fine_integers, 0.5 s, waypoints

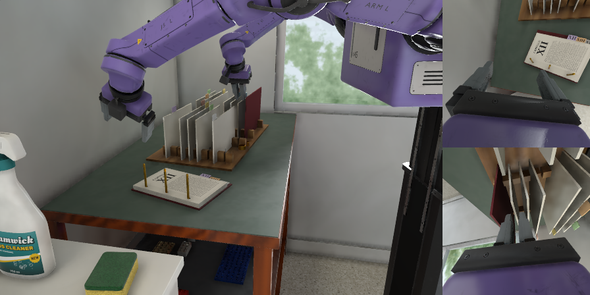R 398 -461 172, -15 -44 -88, 94 -33 0, 15. L 688 52 208, 21 -62 -76, -87 24 -44, 94. Base. Camera 464 862 436, 1 -94 -34, -100 0 -1
39810,-46052,17155,22877,16157,-5661,1541,68824,5161,20814,15376,-23334,10054,9400,0,0,0

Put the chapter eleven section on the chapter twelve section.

39669,-46435,12835,22880,16153,-5658,1541,68825,5155,20806,15375,-23332,10055,9400,0,0,6
